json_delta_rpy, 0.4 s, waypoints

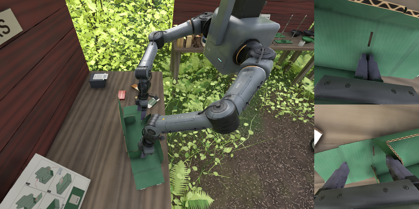R 545 28 54, 19 22 -96, -7 98 21, 93. L 585 304 18, 27 0 -96, -2 100 0, 6. Base. Camera 626 721 855, -19 -67 -72, -97 25 2

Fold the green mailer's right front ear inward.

{"right": {"position": {"x": -29.2, "y": 20.2, "z": -1.0}, "rotation": {"roll": 0.1, "pitch": -0.1, "yaw": -0.1}, "grip": 1.00}, "left": {"position": {"x": -5.8, "y": 0.4, "z": -15.0}, "rotation": {"roll": 0.2, "pitch": 0.6, "yaw": -0.1}, "grip": 0.00}, "base": {"forward": 0.1, "left": 0.1, "turn_left": 0.0}}
